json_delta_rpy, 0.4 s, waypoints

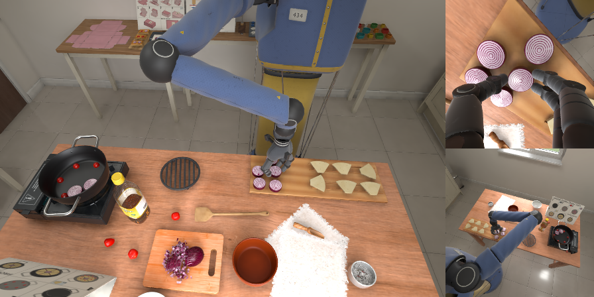R 548 -61 45, 1 0 -100, -67 74 -1, 46, tips 0 -35 177, 15 33 178, -15 35 178. Base. Camera 1222 -150 970, -63 -13 -77, -17 98 -3

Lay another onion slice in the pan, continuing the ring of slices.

{"arm": {"position": {"x": 8.6, "y": -39.6, "z": 50.8}, "rotation": {"roll": -0.5, "pitch": -0.6, "yaw": 0.0}, "grip": 0.21, "thumb": {"thumb_x": 0.0, "thumb_y": 4.9, "thumb_z": -0.9}, "index": {"index_x": 0.0, "index_y": -3.6, "index_z": -0.7}, "middle": {"middle_x": 0.0, "middle_y": -4.7, "middle_z": -0.8}}}
